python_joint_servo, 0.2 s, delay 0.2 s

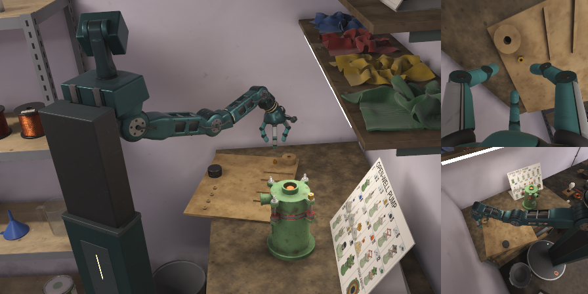R joints 20 64 40 -12 -65 -161, 685 -242 111, 0 0 -100, -80 60 0, 64, tips 0 -41 152, 35 20 152, -35 20 152. Torso joints 642. Base. Camera -928 -946 1041, 75 46 -47, 48 -87 -8
arm.servo_j([0.349, 1.111, 0.694, -0.207, -1.141, -2.819])
arm.gripper.move(0.064)
arm.move_thumb(0.000, -0.041, 0.152)
arm.move_index(0.035, 0.020, 0.152)
arm.move_middle(-0.035, 0.020, 0.152)
torso.move(0.642)
base.move(0.000, 0.000, 0.000)

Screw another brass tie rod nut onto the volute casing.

arm.servo_j([0.349, 1.115, 0.702, -0.206, -1.153, -2.822])
arm.gripper.move(0.065)
arm.move_index(0.035, 0.021, 0.152)
arm.move_middle(-0.035, 0.021, 0.152)
torso.move(0.595)
